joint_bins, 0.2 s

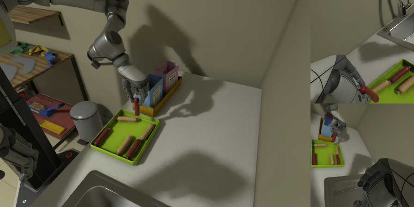R joints 35 61 -27 127 69 -73 14, 579 -239 271, 0 0 -100, 70 71 0, 31, tips 15 27 134, 25 74 136, 6 74 135, -11 75 132. L joints 53 57 -75 120 28 -68 82, 619 177 151, 0 -2 -100, -100 7 0, 9, tips 16 -33 134, 17 -68 135, 6 -47 77, -11 -44 68. Torso joints 915. Base. Camera 929 -298 607, -33 69 -64, 91 42 -1

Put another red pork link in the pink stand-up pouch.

128 128 128 128 128 128 128 76 128 128 128 128 128 128 128 128 128 128 128 128 138 148 134 139 150 135 115 16 128 128 128 128 128 128 128 128 128 128 128 128 128 128 128 128
